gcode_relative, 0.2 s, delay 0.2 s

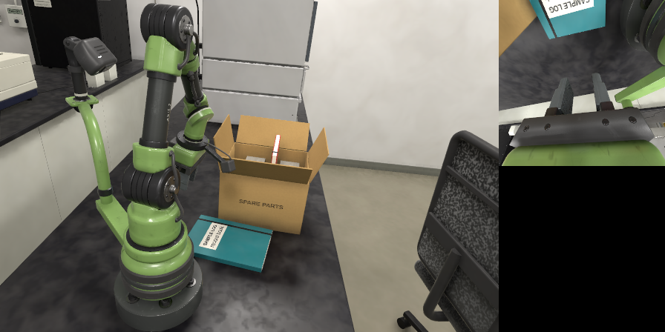R 135 131 1015, -11 20 -97, -82 -57 -3, 34. Camera -195 -460 1416, 59 65 -47, 76 -64 8

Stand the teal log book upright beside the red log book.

G91 G1 X6.0 Y-31.5 Z-1.6 A0.2 B1.4 C1.0 S34.1
